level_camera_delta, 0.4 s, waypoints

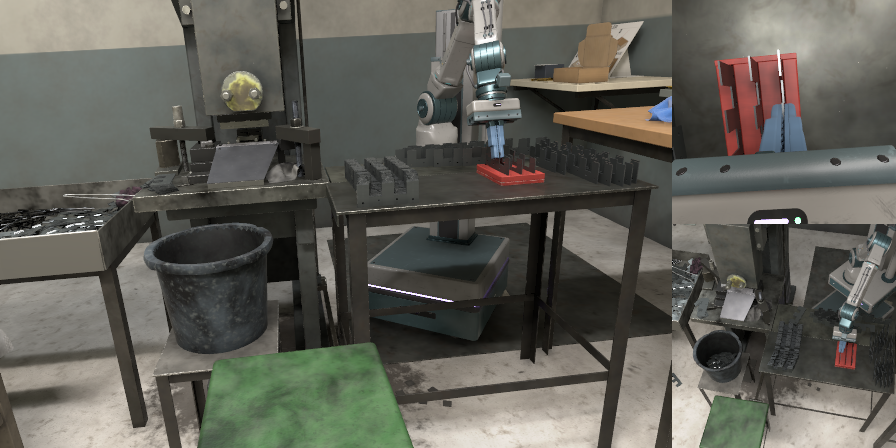R 361 223 1122, 4 93 -36, -99 0 -11, 1. Base. Camera 983, -2 32 95, 100 5 0

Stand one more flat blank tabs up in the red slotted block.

R500504500493500499499 B500500500
